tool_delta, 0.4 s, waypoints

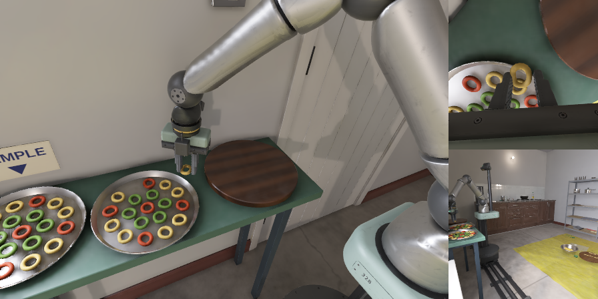R -61 456 505, 0 100 0, 99 0 -17, 29. Camera 518, 5 61 79, 100 -8 0

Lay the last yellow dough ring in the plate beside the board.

R445371519501500500500
